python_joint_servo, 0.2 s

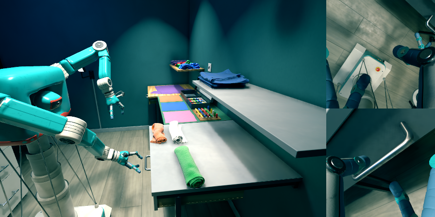R joints 67 -1 -125 59 0 -62 -43, 531 2 677, 89 14 -44, -44 -6 -90, 40, tips 0 -27 123, 90 0 114, 0 27 123, -93 0 111. L joints 113 58 -126 131 -111 46 91, 393 222 902, 26 -1 -96, 96 -13 26, 47, tips 0 30 123, 93 0 111, 0 -30 123, -96 0 108. Torso joints 435. Base. Camera 641 -845 1298, 5 94 -33, 100 -6 -3
right.servo_j([1.166, -0.012, -2.178, 1.024, 0.007, -1.083, -0.754])
right.gripper.move(0.040)
right.move_thumb(0.000, -0.027, 0.123)
right.move_index(0.090, 0.000, 0.114)
right.move_middle(0.000, 0.027, 0.123)
right.move_ring(-0.093, 0.000, 0.111)
left.servo_j([1.970, 1.017, -2.194, 2.282, -1.932, 0.809, 1.597])
left.gripper.move(0.047)
left.move_thumb(0.000, 0.030, 0.123)
left.move_index(0.093, 0.000, 0.111)
left.move_middle(0.000, -0.030, 0.123)
left.move_ring(-0.096, 0.000, 0.108)
torso.move(0.435)
base.move(0.000, 0.000, 0.000)

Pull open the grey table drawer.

right.servo_j([1.146, -0.023, -2.173, 0.922, 0.023, -0.977, -0.773])
right.gripper.move(0.041)
right.move_index(0.094, 0.000, 0.110)
right.move_ring(-0.097, 0.000, 0.108)
left.move_thumb(0.000, 0.031, 0.123)
left.move_index(0.096, 0.000, 0.109)
left.move_middle(0.000, -0.031, 0.123)
left.move_ring(-0.097, 0.000, 0.108)
